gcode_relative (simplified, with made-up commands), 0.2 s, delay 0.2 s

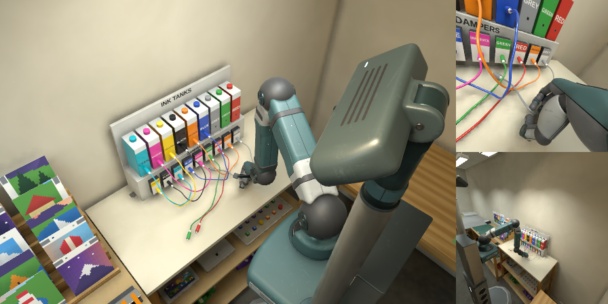R 481 -190 11, 27 21 -94, 61 -79 0, 5, tips 17 29 106, 19 55 108, 7 43 74. Base. Camera -110 531 1197, 46 -50 -74, -73 -68 1

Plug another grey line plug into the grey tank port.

G91 G1 X0.0 Y0.0 Z0.0 A0.0 B0.0 C0.0 S0.0
M100 (thumb) 0.0 4.3 0.0
M100 (index) 0.2 -3.0 -0.8
M100 (middle) 0.0 1.0 -0.2
